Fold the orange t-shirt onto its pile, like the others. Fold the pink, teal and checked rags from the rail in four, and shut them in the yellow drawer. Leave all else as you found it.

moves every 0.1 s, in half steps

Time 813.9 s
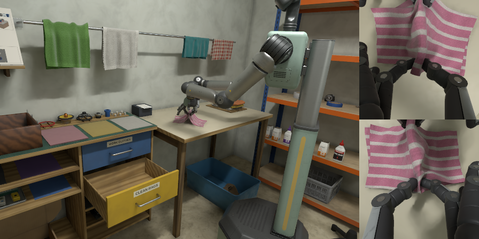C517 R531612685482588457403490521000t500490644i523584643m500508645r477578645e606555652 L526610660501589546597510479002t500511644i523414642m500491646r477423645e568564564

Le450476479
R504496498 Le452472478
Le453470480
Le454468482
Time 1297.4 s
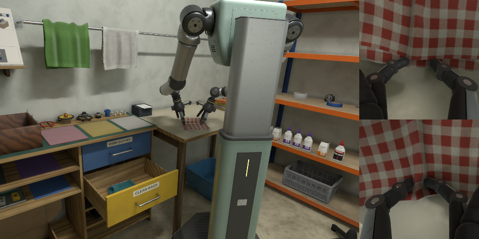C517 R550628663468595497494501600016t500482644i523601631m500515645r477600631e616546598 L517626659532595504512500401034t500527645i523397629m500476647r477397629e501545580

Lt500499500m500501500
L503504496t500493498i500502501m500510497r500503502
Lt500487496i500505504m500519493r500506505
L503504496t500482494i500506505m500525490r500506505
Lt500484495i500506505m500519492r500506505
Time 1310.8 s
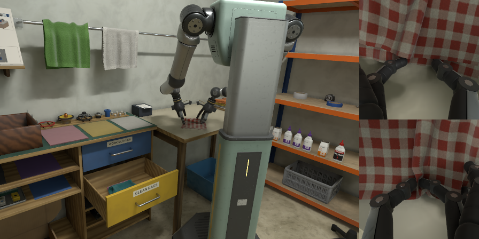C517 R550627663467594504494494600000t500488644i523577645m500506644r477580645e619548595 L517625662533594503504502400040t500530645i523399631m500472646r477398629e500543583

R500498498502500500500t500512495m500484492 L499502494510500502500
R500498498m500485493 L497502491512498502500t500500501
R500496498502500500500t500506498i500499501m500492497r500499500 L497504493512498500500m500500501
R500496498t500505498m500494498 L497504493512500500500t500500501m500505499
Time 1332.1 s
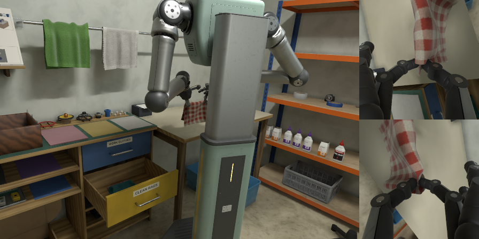C517 R544581623449575543473439575000t500489644i523578645m500507645r477577645e658529570 L514582612516574565527561425002t500512644i523423646m500493644r477413641e479554488

B481565550
B481567552
B481566552
B482564550
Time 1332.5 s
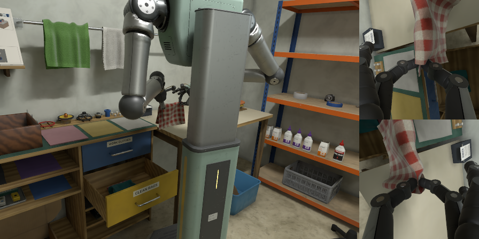C517 R504580602443575535462439570000t500489644i523578645m500507645r477577645e625528568 L476582587506574567538561430002t500512644i523423646m500493644r477413641e460554459

B483560547
B484557544
B486550539
B489543534
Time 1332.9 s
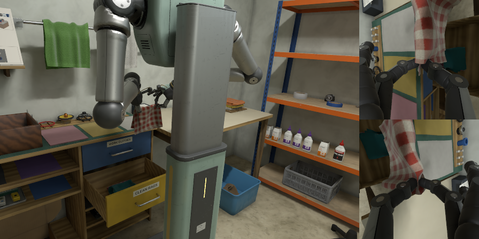C517 R472580580439575527453439564000t500489644i523578645m500507645r477577645e597529563 L446581561497574568547561436002t500512644i523423646m500493644r477413641e448554433

B491536528
B493527521
B495518514
B498509507
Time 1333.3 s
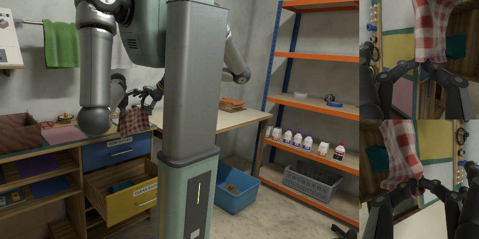C517 R457580567438575523449439560000t500489644i523578645m500507645r477577645e582529558 L432581546492574567552561439002t500512644i523423646m500493644r477413641e444554419

hold
hold
hold
hold
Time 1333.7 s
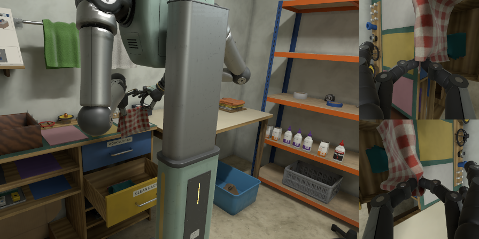C517 R457581568437575522449439560000t500489644i523578645m500507645r477577645e582529558 L433582547492574567552561439002t500512644i523423646m500493644r477413641e443554418

hold
hold
hold
hold
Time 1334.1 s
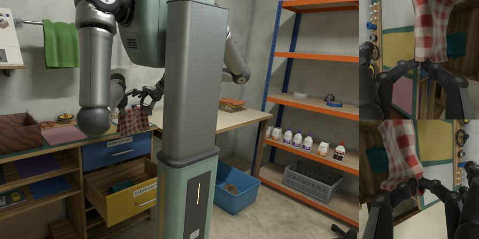C517 R457580567437575522449439560000t500489644i523578645m500507645r477577645e582529558 L432581546492574567552561439002t500512644i523423646m500493644r477413641e443554418

hold
hold
Re501512480
Re500528455
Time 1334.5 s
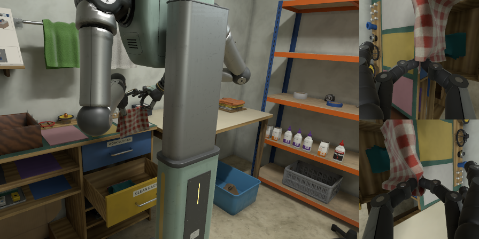C517 R457580567437575522449439560000t500489644i523578645m500507645r477577645e582529557 L432582547492574567552561439002t500512644i523423646m500493644r477413641e443554418

Re497536439
Re494538434
R501500498e489538430
Re483536427
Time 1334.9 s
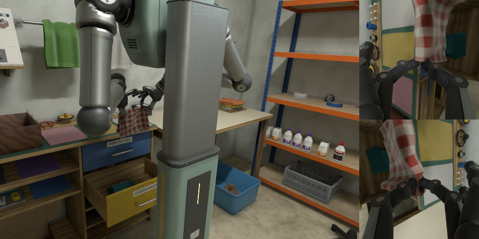C517 R457580567437575522449439560000t500489644i523578645m500507645r477577645e581537543 L433582546492574567552561439002t500512644i523423646m500493644r477413641e443554418

R501498498e479534426
R503498497e482524445
hold
hold
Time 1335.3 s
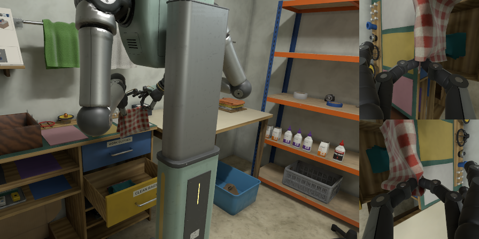C517 R457580567437575522449439560000t500489644i523578645m500507645r477577645e578542532 L432581546492574567552561439002t500512644i523423646m500493644r477413641e443554418

hold
R500500500 L500500497
R500506497e498508499 L500506497e500508500
R500516497e498520499 L500516497e500518500
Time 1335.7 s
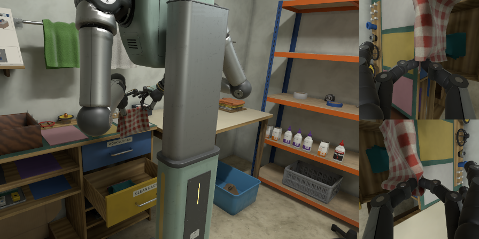C517 R457581567437575522449439560000t500489644i523578645m500507645r477577645e578543532 L432582546492574567552561439002t500512644i523423646m500493644r477413641e443555418

R500528497e500530500 L501528498e500530500
R501536498e500538500 L501536498e500538500
R501544498e500542497 L501544498e501542498
R500554497e501544493 L500554497e501542498
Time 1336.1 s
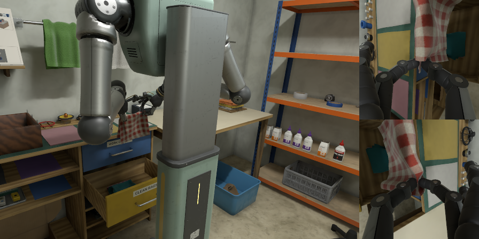C517 R457588567437575522449439560000t500489644i523578645m500507645r477577645e578551531 L433589546492574567552561439002t500512644i523423646m500493644r477413641e443562418

R500548497e501542496 L500548497e501540498
R501542496e500542500 L500540497e500542500
R501536498e500542500 L500536497e500542500
R501540498e500542500 L501540498e500542500
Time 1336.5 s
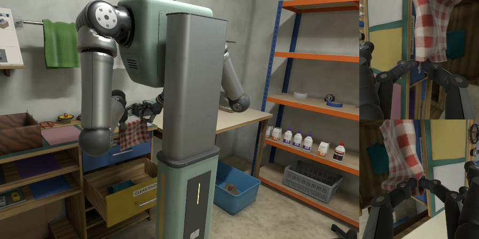C517 R457599567437575522449439560000t500489644i523578645m500507645r477577645e578560531 L432601546492574567552561439002t500512644i523423646m500493644r477413641e444571418

R501542498e500542500 L501540498e500540500
R500540497e499542502 L500540497e500542500
R500538497e499542502 L500538497e500540500
R500540497e500542500 L500542497e500542500
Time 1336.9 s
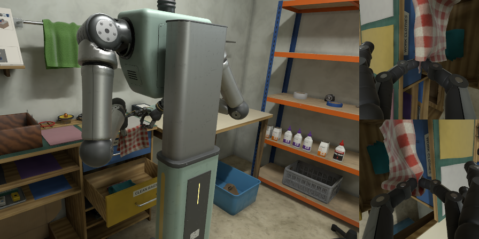C517 R457608567437575522449439560000t500489644i523578645m500507645r477577645e578569531 L432610546492574567552561439002t500512644i523423646m500493644r477413641e444580418

R501544498e500544500 L501542498e500542500
R501540498e500542500 L500540500e500542500
R501540498e500542500 L500540500e499542502
R500538497e499542502 L500538497e500542500
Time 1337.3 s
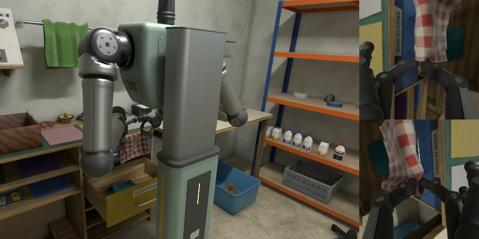C517 R457617567437575522449439560000t500489644i523578645m500507645r477577645e578578530 L432618546492574567552561439002t500512644i523423646m500493644r477413641e443590418

R500538497e499542502 L500538497e500542500
R500540497e500542500 L500540497e500542500
R501540498e500542500 L500542497e500542500
R501540498e499542502 L501540498e500542500
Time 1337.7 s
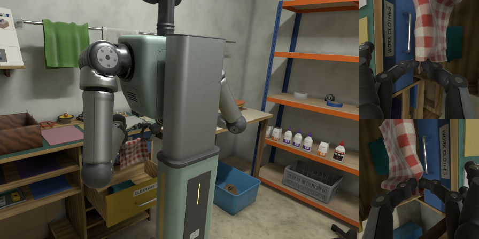C517 R457627567437575522449439560000t500489644i523578645m500507645r477577645e578587531 L432628546492574567552561439002t500512644i523423646m500493644r477413641e444599418

R501536498e499542504 L501536498e499542502
R500528497e498542509 L501528498e497542503
R498516499e498528506 L498516499e499528502
Re497510503
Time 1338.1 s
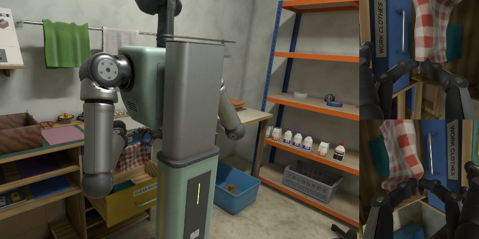C517 R457634567437575522449439560000t500489644i523578645m500507645r477577645e577596532 L432634546492574567551561439002t500512644i523423646m500493644r477413641e443607418

hold
hold
hold
hold
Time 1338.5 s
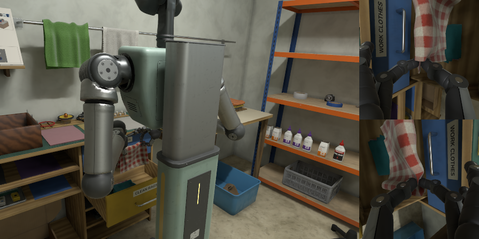C517 R457633567437575522449439560000t500489644i523578645m500507645r477577645e577595532 L432634546492574567552561439002t500512644i523423646m500493644r477413641e443607418

hold
L501500498e473500498
Le442500497
Le429496499
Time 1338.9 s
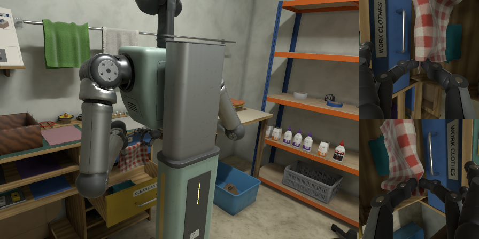C517 R457634567437575522449439560000t500489644i523578645m500507645r477577645e577596532 L433635546492574567552561439002t500512644i523423646m500493644r477413641e437607418

Le432494502
R500502497 L500502497e445492503
R501508496498500496500 L500508494497500497500e477496499
R499512492497500495500 L501514490497500495500e508500494
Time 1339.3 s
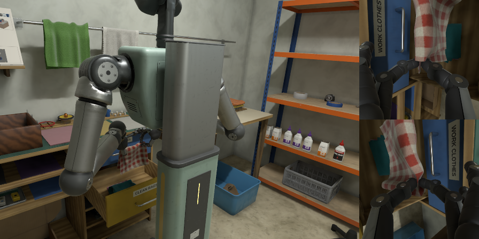C517 R457634567437575522448439560000t500489644i523578645m500507645r477577645e577596532 L432635546492574567552560439002t500512644i523423646m500493644r477413641e426606418

R498518490495500493500 L501520490495500493500e522502493
R499524489494502492500 L500522487494500495500e528504495
R498524490494500492500 L499524489492500493500e528504498
R498524490494500492500 L499524489494500492500e528504501
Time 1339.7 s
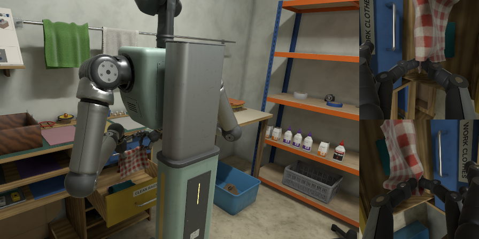C517 R456639565442579519445445563000t500489644i523578645m500507645r477577645e573598533 L432640544496578563555554437002t500512644i523423646m500493644r477413641e431606417

R498524490494500492500 L499526489492500493500e528502501
R498524490494500492500 L501526490492498493500e529502504
R501524490494500492500 L501524490492498493500e526504504
R501524490494500492500 L501524490495500493500
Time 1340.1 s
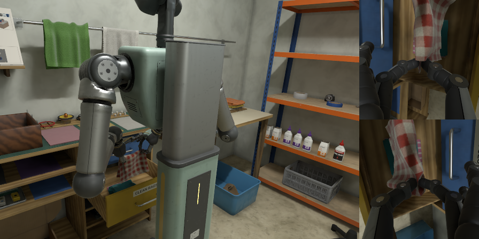C517 R456644563447583515442451565000t500488644i523578645m500507645r477577645e569600534 L432646542499581559558549435002t500512644i523423646m500493644r477413641e437607418

R499526492494500492500 L499524492495500493500
R498526493494500492500 L501526493492500493500
R500524494494502492500 L502526494492500493500
R501524496495502490500 L502526494492500493500
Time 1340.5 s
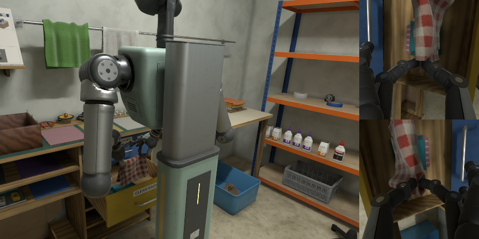C517 R456650562452587511440458568000t500488644i523578645m500507645r477577645e565602535 L432651541503583555560543432001t500512644i523423646m500493644r477413641e442608420

R501526496494500489500 L501526496491500492500
R501526496492500491500 L500526494489498491500
R501526496492500491500 L501526496489500491500
R503526497491500489500 L501524496491500489500
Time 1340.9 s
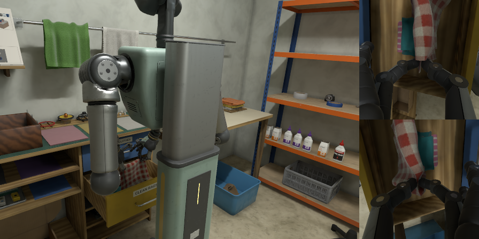C517 R456657561459591507437467570000t500488644i523578645m500507645r477577645e559604536 L432658540509587549563533430001t500512644i523423646m500493644r477413641e448609426

R501526496491502489500 L501526496491500489500
R501526496492502488500 L503526497491500492500
R501526496492500488500 L501526498491500492500
R501526498492500491500 L500526497491500492500
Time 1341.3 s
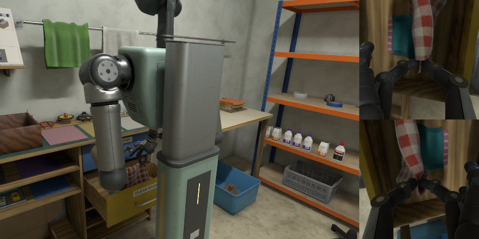C517 R457663560467594501435477573000t500488644i523578645m500507645r477577645e551606537 L433664539515589543565524428001t500512644i523423646m500493644r477413641e452609433

R501524498492500491500 L503524497491500492500
R503520497494500492500 L504518498492500493500
R501514498495500493500e485500514 L503514500494500495500e493502520
R501510498e491498516 L501510498495500496500e488502514
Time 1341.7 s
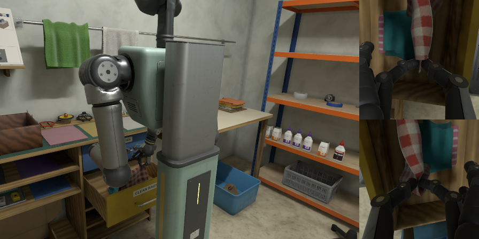C517 R457667560472596497434483573000t500488644i523578645m500507645r477577645e547607539 L433668539519591538566517427001t500512644i523423646m500493644r477413641e453610439

R500504500e496498510 Le492502506
L501500498
hold
hold
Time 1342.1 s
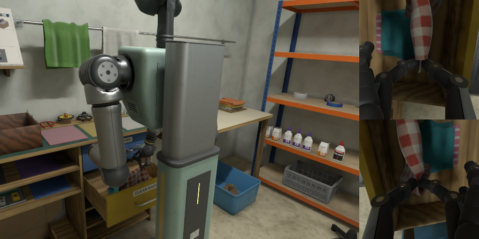C517 R457668560473596496434485574000t500488644i523578645m500507645r477577645e547606540 L433670539520591537566515426001t500512644i523423646m500493644r477413641e452610439

hold
hold
hold
hold
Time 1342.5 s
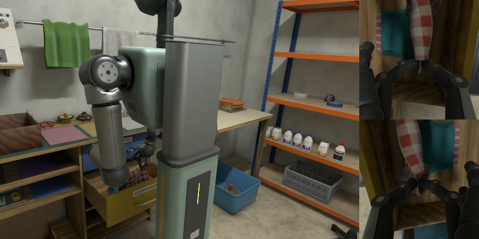C517 R457668560473596496434485574000t500488644i523578645m500507644r477577645e547606540 L433670539520591537566515426001t500512644i523423646m500493644r477413641e452610439

hold
hold
hold
hold
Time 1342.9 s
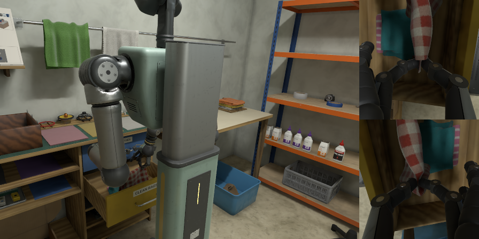C517 R457668560473596496434485574000t500488644i523578645m500507644r477577645e547606540 L433670539520591537566515426001t500512644i523423646m500493644r477413641e452610439

hold
hold
hold
hold
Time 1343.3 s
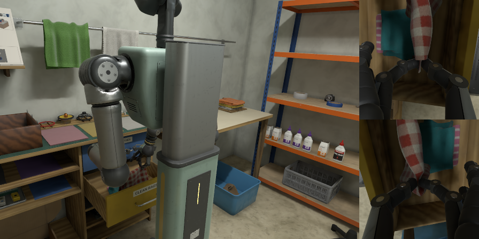C517 R457668560473596496434485574000t500488644i523578645m500507644r477577645e547606540 L433670539520591537566515426001t500512644i523423646m500493644r477413641e452610439

hold
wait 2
R507500492 L507500492
R513502485 L512502486
R517504480 L514504481
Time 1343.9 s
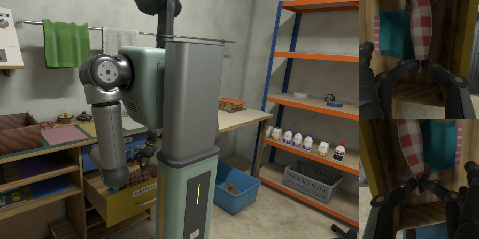C517 R459669558473596496434485574000t500488644i523578645m500507645r477577645e549606539 L435670537520591537566515426001t500512644i523423646m500493644r477413641e452610437

R517506480 L515506479501500498500
R516510482498500499500 L514508483
R512510486 L510512488
R507514492 L505516491
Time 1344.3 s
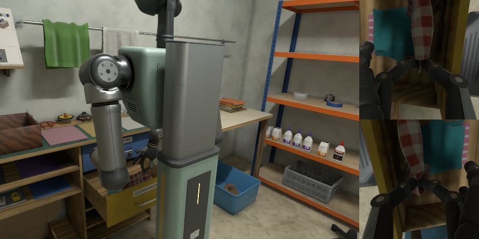C517 R462671555474596495434486574000t500488644i523578645m500507645r477577645e553606537 L438672534521591537566515426001t500512644i523423646m500493644r477413641e452609433

R501516498 L501516496
R497518503 L499518502
R496518505 L495522506498500499500
R493516505 L492520506
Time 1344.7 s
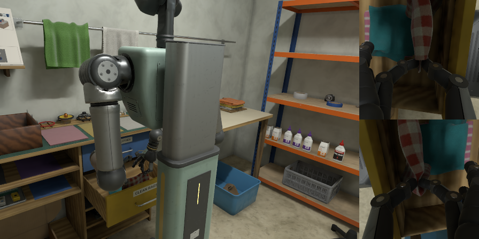C517 R461675556474596495434486574000t500488644i523578645m500507644r477577645e553606537 L437677535522591536566514426001t500512644i523423646m500493644r477413641e450610433

R491512508 L492512506
R489506509500500500500 L489508509
R488504511 L488506514
R485504514 L487504515
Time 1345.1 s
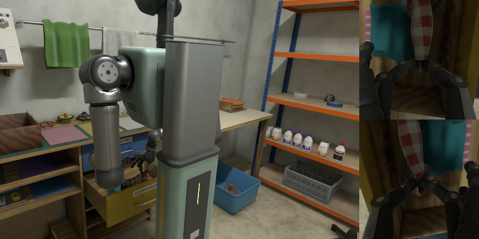C517 R459677558474596495434486574000t500488644i523578645m500507644r477577645e551606539 L435679537522591536566514426001t500512644i523423646m500493644r477413641e448610435

R484504515 L484504515
R486504517 L483504517
R484504518 L483504520
R481502518 L483502520
